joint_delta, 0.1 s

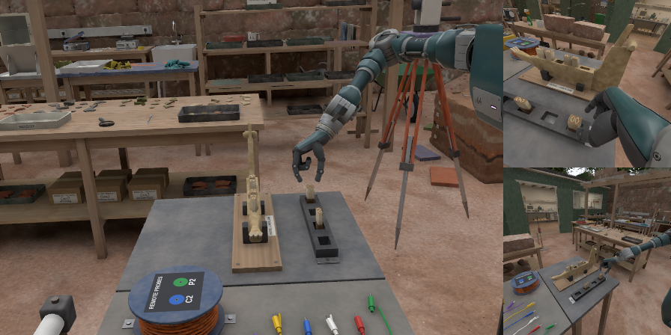R joints 86 67 -117 117 -143 23 -91, 492 -144 87, -1 49 -87, 100 5 1, 20, tips 15 22 124, 15 71 125, 7 43 74, -10 41 66, -22 39 59. Torso joints 776. Base. Camera 598 1024 558, 4 -94 -35, -100 -3 -4

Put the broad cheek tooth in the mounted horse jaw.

R464484523491463506530493t500505500i500495500m500501500r500500500l500500500 B500500500
